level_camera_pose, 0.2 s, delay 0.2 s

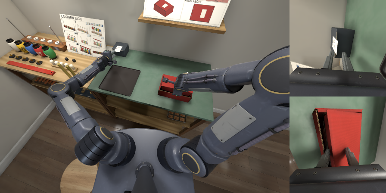R 212 570 395, 14 87 47, 25 -49 83, 43. L -270 589 773, 26 26 93, -7 97 -25, 24. Base. Head 5 60. Camera 671, 0 87 50, 100 0 0
R553643349514587547525451583043 L432647443526526593493597475024 B500500500 E500500

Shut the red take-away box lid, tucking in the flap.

R553643348510594534527465590065 L435647447
